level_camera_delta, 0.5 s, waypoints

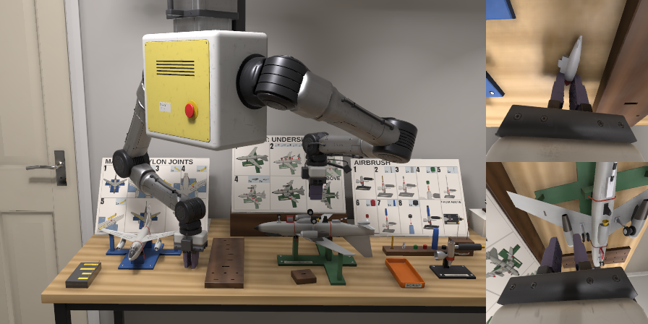R 241 439 1522, 0 100 0, -1 0 -100, 22. L -162 630 1407, 0 100 0, 98 0 -22, 13. Base. Camera 643, 0 21 98, 100 0 0

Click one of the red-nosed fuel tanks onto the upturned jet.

R489492503508487505500 L510465505498504496488 B500500500
